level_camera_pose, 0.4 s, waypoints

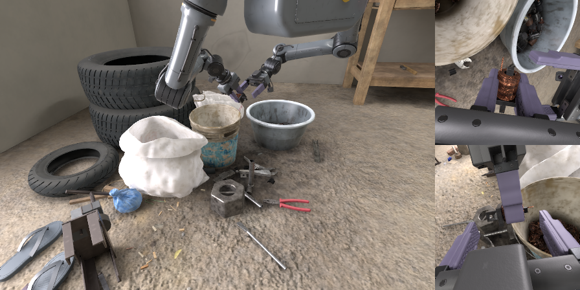R 127 372 1091, -68 44 -59, -62 8 78, 94. L 90 386 1076, 52 79 33, 59 -61 53, 29. Base. Camera 777, -2 52 86, 100 4 0
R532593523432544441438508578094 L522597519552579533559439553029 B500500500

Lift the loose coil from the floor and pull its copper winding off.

R524599516424516437438507578094 L522596519552579533559439553000
